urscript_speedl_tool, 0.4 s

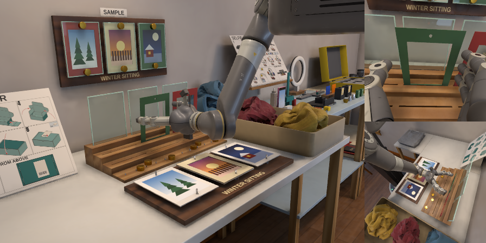R -86 257 1080, -69 6 72, 72 0 69, 141, tips 0 -83 176, 30 82 178, 0 82 178, -30 82 178. Camera 401, -1 25 97, 100 3 0

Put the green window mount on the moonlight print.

speedl(in_tool([-0.001, 0.001, 0.010, 0.01, 0.00, 0.00]), a=5)
rq_move(18)
set_thumb([0.000, 0.000, 0.000])
set_index([0.000, 0.000, 0.000])
set_middle([0.000, 0.000, 0.000])
set_ring([0.000, 0.000, 0.000])
